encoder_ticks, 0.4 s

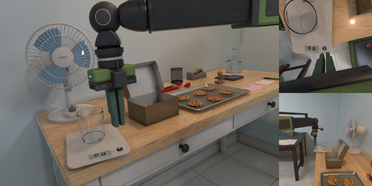R joints -57 194 0 -90 57, 437 600 105, 0 0 -100, 0 -100 0, 6. Torso joints 661. Camera -15 811 308, 82 -52 -26, -55 -83 -9
1398,194,2048,1024,2697,6,661

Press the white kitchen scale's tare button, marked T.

1366,134,2048,1025,2729,67,661
